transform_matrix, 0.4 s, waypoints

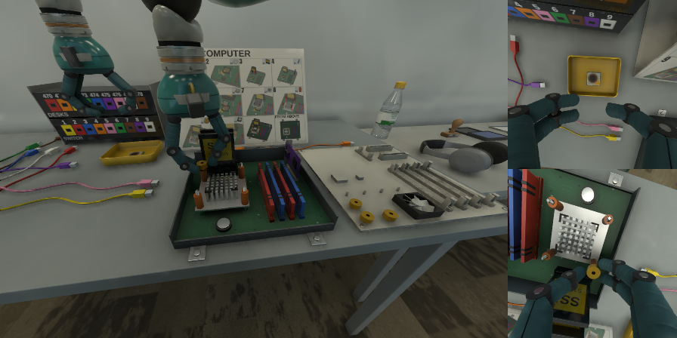R 485 45 73, 1 0 -100, -30 95 0, 18, tips 0 -18 145, 12 17 147, -12 17 146. L 647 263 126, 9 1 -100, 6 -100 -1, 33, tips 0 26 130, 12 -24 131, -12 -25 131. Base. Head -8 33. Camera 196 -12 235, 83 -12 -54, -14 -99 0
right matrix: -0.953 -0.302 0.008 0.485 -0.302 0.953 0.003 0.045 -0.009 0.000 -1.000 0.073; gripper: 0.018; thumb: 0.000 -0.018 0.145; index: 0.012 0.017 0.147; middle: -0.012 0.017 0.146
left matrix: 0.994 0.062 0.089 0.647 0.061 -0.998 0.014 0.263 0.090 -0.008 -0.996 0.126; gripper: 0.033; thumb: 0.000 0.026 0.130; index: 0.012 -0.024 0.131; middle: -0.012 -0.025 0.131
base: 0.000 0.000 0.000
head: -0.141 0.575

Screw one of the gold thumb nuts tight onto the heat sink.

right matrix: -0.878 -0.479 0.008 0.485 -0.479 0.878 -0.002 0.045 -0.006 -0.005 -1.000 0.073; gripper: 0.010; thumb: 0.000 -0.015 0.146; index: 0.012 0.013 0.147; middle: -0.012 0.010 0.147
left matrix: 0.994 0.064 0.087 0.647 0.063 -0.998 0.016 0.263 0.088 -0.010 -0.996 0.126; middle: -0.012 -0.024 0.131
